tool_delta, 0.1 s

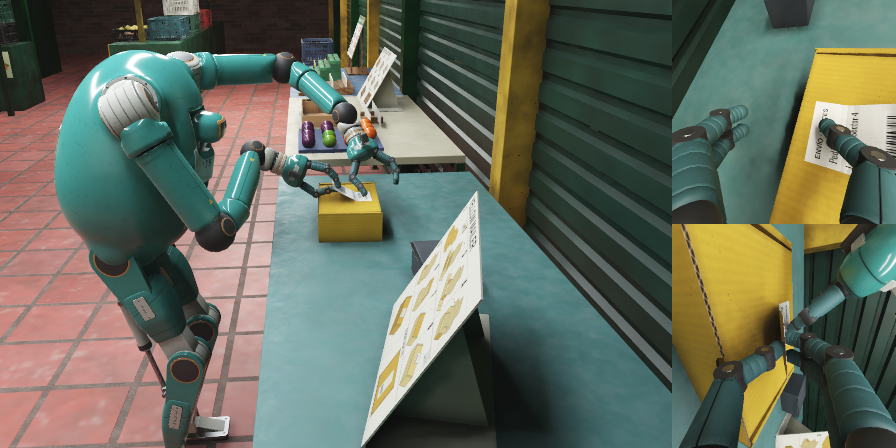R -11 516 1555, 91 41 3, 41 -91 1, 0, tips 0 -7 145, 12 7 146, -12 7 147. L 113 519 1570, 39 71 -59, -92 30 -26, 78, tips 0 48 145, 12 -47 146, -12 -48 147. Base. Camera 1410, 0 37 93, 100 1 0

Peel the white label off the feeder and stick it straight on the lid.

R500500500t500505497i500496499m500496498 L493503507500499500501t500501500i500500500m500500500 B500500500
